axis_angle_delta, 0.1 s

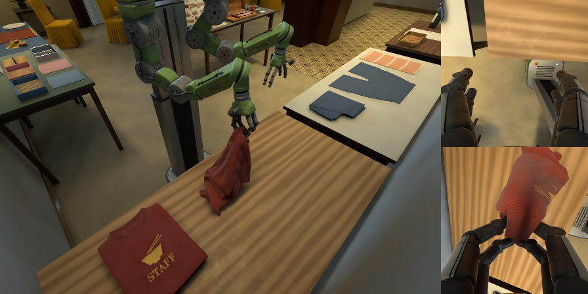R 540 -75 1098, 25 -6 -97, -95 -19 -24, 4, tips 20 -11 145, 18 9 143, -18 8 143, -18 -8 143. L 346 402 1087, 0 0 -100, 0 -100 0, 126, tips 18 74 147, 18 -74 147, -18 -74 147, -18 74 147. Base. Camera 958 -608 1694, -52 48 -71, 69 72 -2

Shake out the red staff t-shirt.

right position: -0.7 0.8 1.7; rotation: -0.40 -0.16 0.90 8.3; gripper: 0.0; thumb: -0.1 2.8 -1.7; index: 0.0 -3.7 -2.6; middle: 0.0 -3.5 -2.5; ring: 0.0 3.6 -2.5
left position: 0.0 0.0 0.0; rotation: 0.47 -0.88 0.04 0.1
base: 0.0 0.0 0.0
